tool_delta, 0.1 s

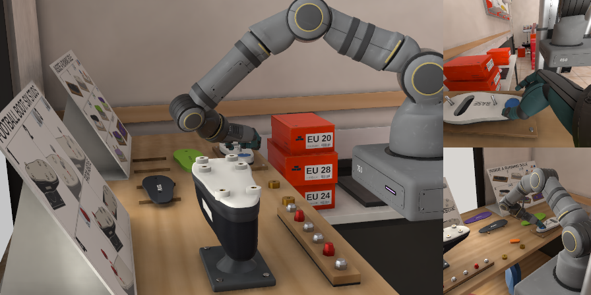R 42 347 1433, 8 64 76, 99 0 -10, 30, tips 13 10 105, 12 69 106, 5 36 62. Base. Camera 396, -1 23 97, 100 3 0

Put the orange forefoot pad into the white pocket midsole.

R510504483494497505517t500488500i500511500m500500500 B500500500
